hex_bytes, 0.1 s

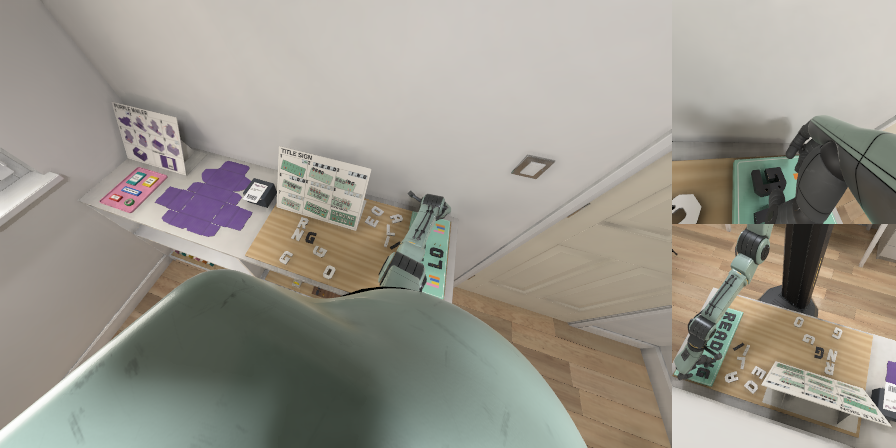R 427 870 573, -4 100 6, 84 0 55, 34, tips 21 20 135, 21 93 136, 8 52 89, -13 49 79. Base. Head 41 58. Camera 937, 0 85 52, 100 0 0

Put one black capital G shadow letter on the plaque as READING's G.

7FD8048218007B3781B48800800800800800800800800800800800800800800800800800
